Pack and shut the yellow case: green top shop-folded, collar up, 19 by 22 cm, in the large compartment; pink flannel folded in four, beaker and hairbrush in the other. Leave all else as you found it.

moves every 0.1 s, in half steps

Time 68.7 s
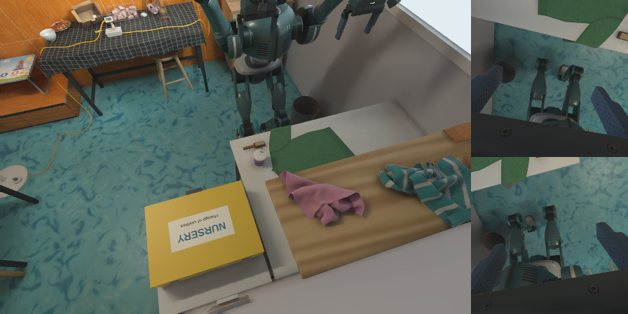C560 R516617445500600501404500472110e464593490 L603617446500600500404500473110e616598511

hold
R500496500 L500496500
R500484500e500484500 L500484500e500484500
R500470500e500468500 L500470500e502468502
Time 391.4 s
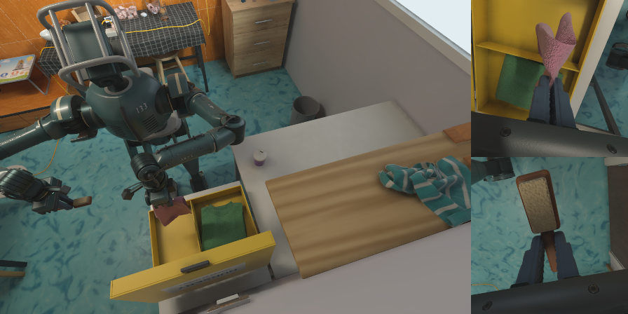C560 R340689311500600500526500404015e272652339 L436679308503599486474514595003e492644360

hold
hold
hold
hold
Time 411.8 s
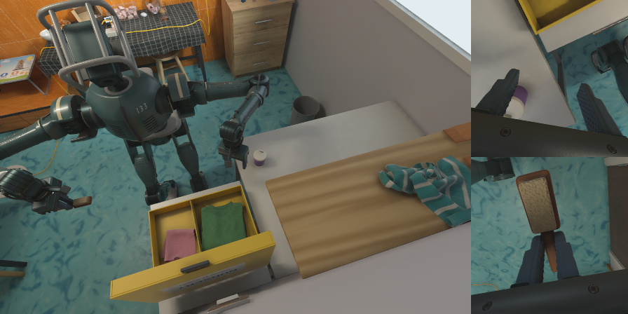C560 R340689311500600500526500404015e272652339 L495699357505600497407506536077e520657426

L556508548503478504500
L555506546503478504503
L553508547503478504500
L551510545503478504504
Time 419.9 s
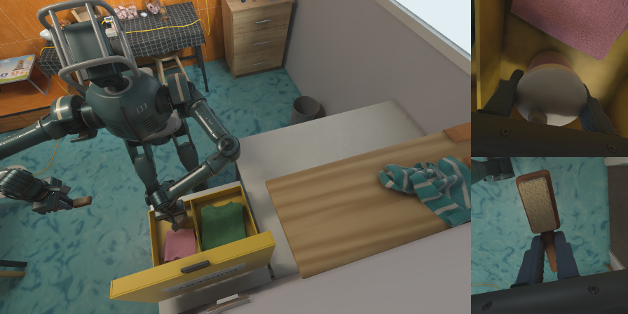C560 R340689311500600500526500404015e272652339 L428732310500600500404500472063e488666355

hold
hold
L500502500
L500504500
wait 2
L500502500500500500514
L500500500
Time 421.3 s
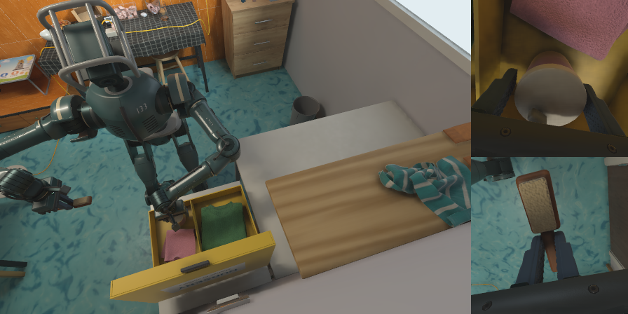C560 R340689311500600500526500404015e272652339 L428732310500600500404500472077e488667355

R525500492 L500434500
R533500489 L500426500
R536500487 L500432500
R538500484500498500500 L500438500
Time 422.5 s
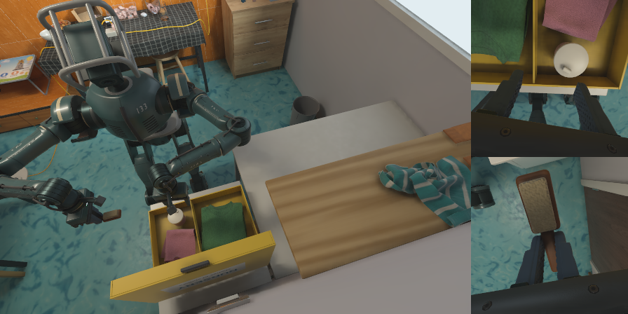C560 R372691298503599489528489405015e298650318 L440699314502599490400501492063e499650365

R575512463487500496500 L556470520491520497497
R575512463487500496500 L556470520491518497500
R574512465490500498500 L553468518491518497497
R572514465490500498500 L551464517491520495500
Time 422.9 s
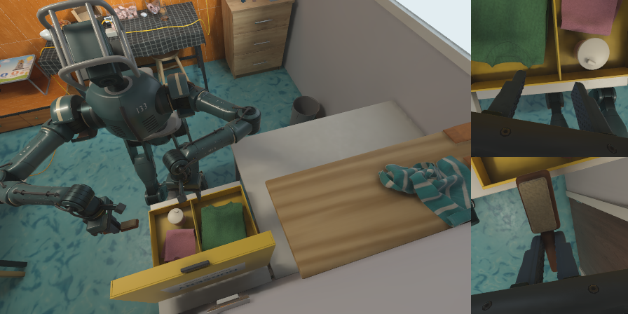C560 R389694290505598481527480406015e313650313 L452692318502599483400503506057e507649376

R570514465489498496500e563500487 L551460519491522495497
R570514465489498496500e559496491 L556456520490524498500
R571516463487500496500e564504493 L560456519490524498497
R571518463487500496500e564512495 L560456519489524496500
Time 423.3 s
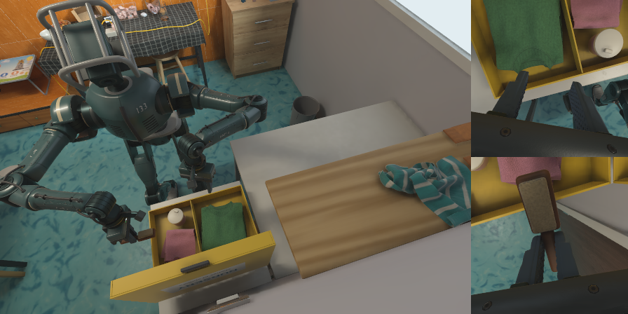C560 R405697282508596473527472408015e327650310 L464682322501597475403507524051e514648389

R569522463490500498500e566510498 L557456518489522496497
R567524462490500498500 L551460517489522496500
R565526460487498496500 L544466514489524496497
R557528459487498496500 L534476511489524496500
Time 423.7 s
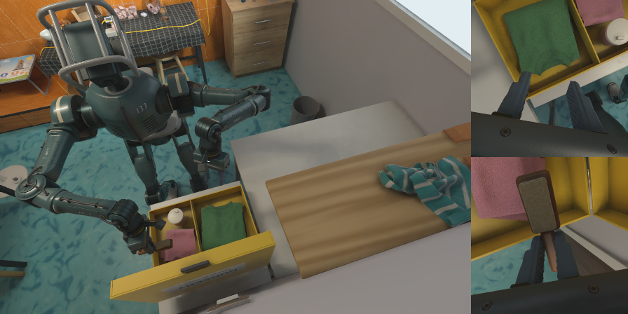C560 R421703274510593465526464411015e342653311 L476674326498594467409513540045e518649401

R551530460490500498500 L521484507491522497500
R546536459493500497500 L509494503496514499500
R542546455 L502498500498504498500
R538554454
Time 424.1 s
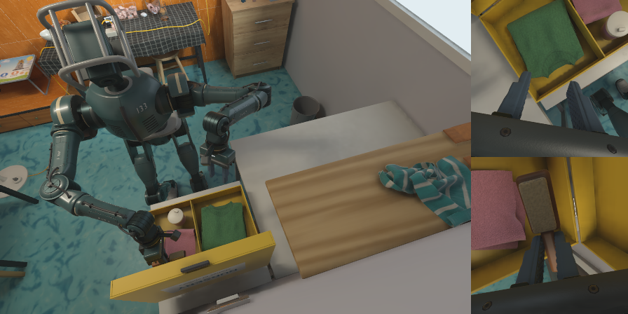C560 R431711264512591461526459412015e355659313 L479671327496593463414516549045e519650406

R532554457 L500500500
R516534473
R503510491
hold
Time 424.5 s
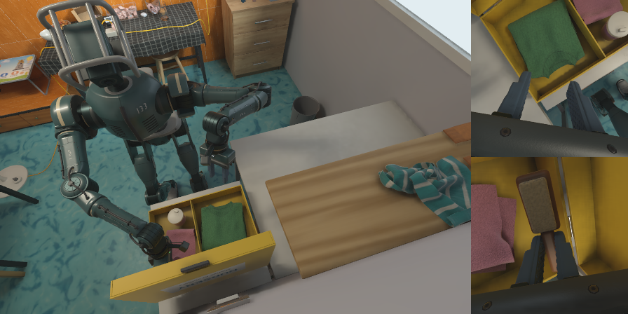C560 R436718258512591461526459413015e364664317 L479671327496593462414516549045e519650406

hold
R501522496500500502500
R501542492
R501546492
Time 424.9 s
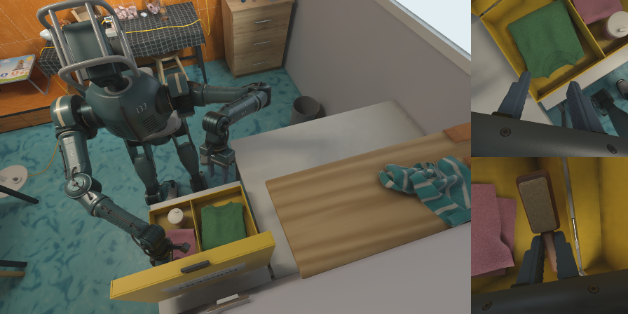C560 R436723258511591461526459412015e366666318 L479671327496593463414516549045e519650406

R501540494
R501534496
R502530498
R500526498
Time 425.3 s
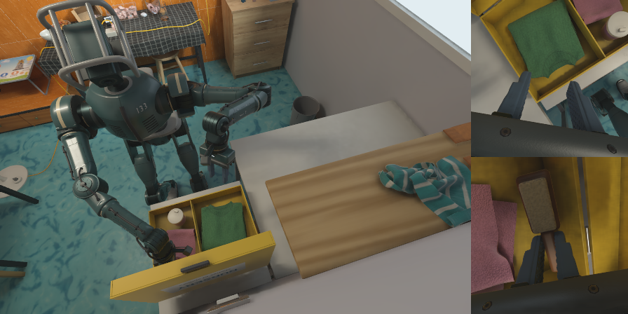C560 R436731256511591461526459412015e368670320 L479671327496593463414516549045e519650406

R502524498
R502518498
R500514500
R500510500
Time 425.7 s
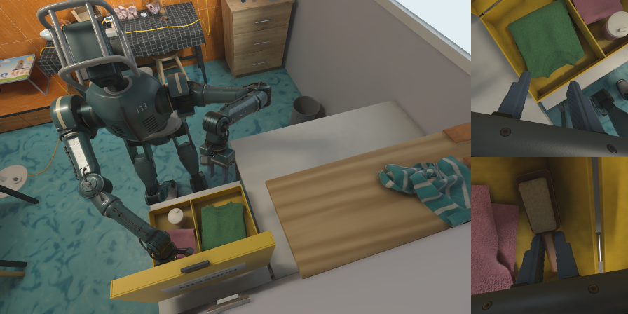C560 R436735256511591461526459412015e370673321 L479671327496593463414516549045e519650406

hold
R500500500
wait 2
R500502500
R500504500
R500506500
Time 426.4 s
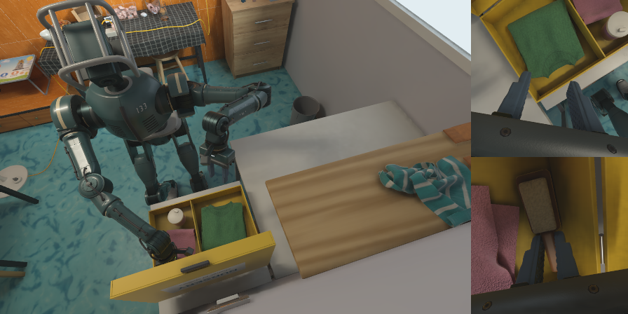C560 R437736256512591461526459412015e370673321 L479671327496593462414516549045e519650406

hold
hold
R498502500
R498500500500500502510
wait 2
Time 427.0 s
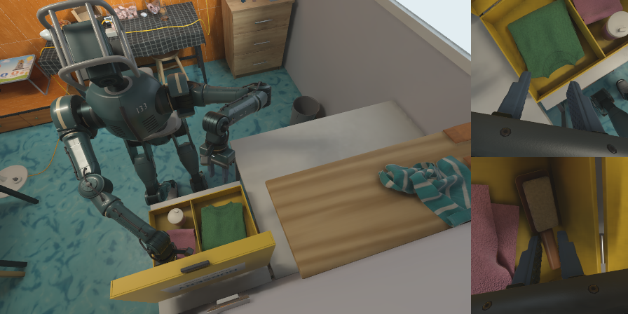C560 R436736256512591461526459412024e370673321 L479671327496593463414516549045e519650406

hold
hold
hold
R500488502
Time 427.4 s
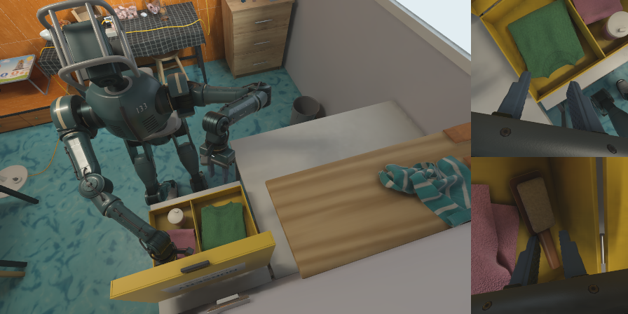C560 R436736256511591461526459412025e370673321 L479671327496593463414516549045e519650406

R499476504
R497468507e480476485
R496466511
R495456519
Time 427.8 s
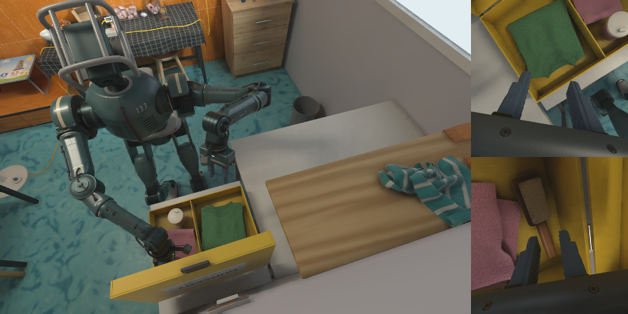C560 R436728258511591461526459413025e366669318 L479671327496593463414516549045e519650406

R494448525
R489444534
R486446543502500500504
R485454547506502501500
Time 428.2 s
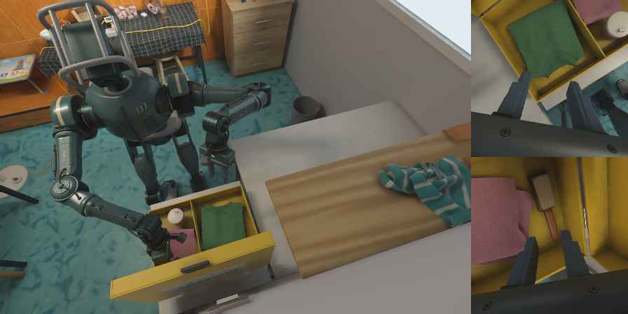C560 R433716267511592461526460412029e357662314 L479671327496593462414516549045e519650406

R483462547510502502503e474470490
R481466549512502502500
R478468554513502504503
R475474560513500504500
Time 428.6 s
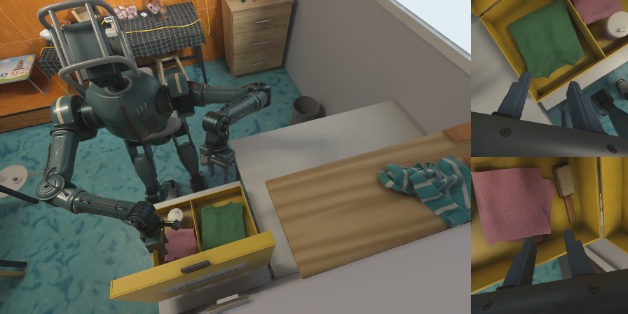C560 R428709278508595469526468409035e351657312 L479671327496593463414516549045e519650406

R474480558510500502500
R485488535506500501500
R496496511504500501500
hold
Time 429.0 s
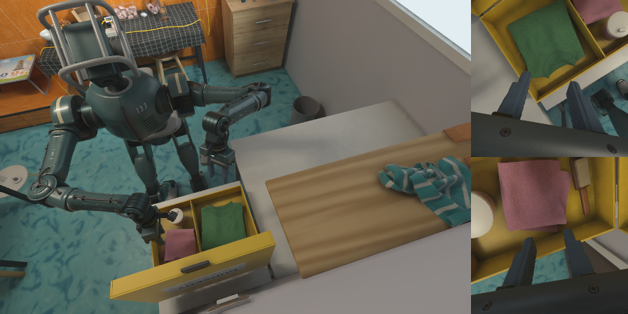C560 R425706285508596473526472408035e347655311 L479671327496593463414516549045e519650406

hold
hold
R500494500e502488500 L500492500e500488502
R500478500e500474500 L500478500e500472502
